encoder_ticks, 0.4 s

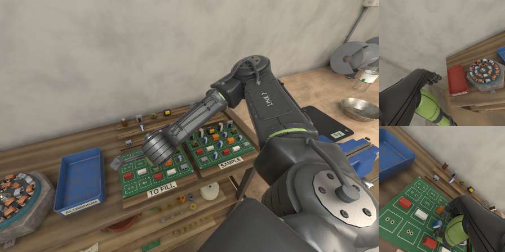R joints 96 46 -118 130 41 -81 112, 421 -187 38, -1 -1 -100, 95 -31 0, 17, tips 15 24 124, 15 69 125, 7 43 68, -10 41 60, -22 41 54. L joints -10 118 27 104 104 -63 28, 462 372 329, 0 0 -100, -100 0 0, 96, tips 15 12 123, 21 -106 124, 4 -106 125, -13 -107 122, -28 -104 102. Torso joints 432. Base. Head -42 43. Camera 84 -54 544, 54 -48 -69, -66 -75 0
3136,2574,707,3522,2516,1121,3322,17,15,24,124,15,69,125,7,43,68,-10,41,60,-22,41,54,1931,3395,2357,3231,3235,1327,2369,96,15,12,123,21,-106,124,4,-106,125,-13,-107,122,-28,-104,102,432,0,0,2048,1576,2541

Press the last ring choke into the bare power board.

3178,2615,736,3465,2577,1167,3215,17,15,25,124,16,69,125,7,43,72,-10,41,64,-22,40,58,1930,3395,2357,3230,3235,1327,2370,96,15,12,123,21,-106,124,4,-106,125,-13,-107,122,-28,-104,102,432,0,0,2048,1576,2540
